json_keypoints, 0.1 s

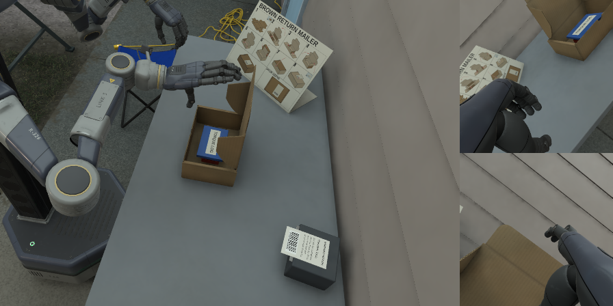R 560 -4 1078, 75 12 -66, 65 11 75, 96, tips 15 -37 106, 21 129 107, 4 130 108, -13 131 104, -31 125 84. L 367 333 963, 13 -5 -99, -93 33 -14, 40, tips 15 -19 124, 21 -74 126, 4 -75 125, -12 -75 122, -28 -77 109. Base. Camera 584 -675 1663, 5 63 -77, 98 11 15
{"right": {"points": [470.8, -18.1, 1156.6, 522.7, -10.5, 1034.1, 597.8, 2.2, 1121.6], "thumb": [15.2, -36.8, 105.8], "index": [21.3, 129.5, 107.3], "middle": [3.8, 130.5, 107.9], "ring": [-12.7, 130.6, 104.1], "little": [-31.0, 124.9, 83.5]}, "left": {"points": [351.3, 338.6, 1082.1, 339.0, 343.0, 959.1, 395.0, 323.0, 967.5], "thumb": [15.2, -19.5, 124.3], "index": [20.8, -74.5, 125.6], "middle": [4.1, -74.7, 125.3], "ring": [-12.4, -74.8, 122.0], "little": [-27.6, -76.7, 108.9]}, "base": [0.0, 0.0, 0.000]}

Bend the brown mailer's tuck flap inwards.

{"right": {"points": [506.2, -19.6, 1162.3, 557.8, -11.7, 1039.7, 633.0, 1.5, 1127.1], "thumb": [15.2, -36.4, 106.4], "index": [21.4, 129.5, 107.3], "middle": [3.9, 130.3, 108.2], "ring": [-12.6, 130.3, 104.0], "little": [-31.0, 125.1, 83.4]}, "left": {"points": [358.9, 335.0, 1086.1, 345.6, 339.6, 963.2, 401.9, 320.2, 971.0], "thumb": [14.8, -19.6, 124.9], "index": [21.1, -74.7, 125.8], "middle": [4.2, -74.8, 125.3], "ring": [-12.4, -74.9, 122.0], "little": [-27.6, -76.6, 108.9]}, "base": [-0.2, 0.0, 0.000]}
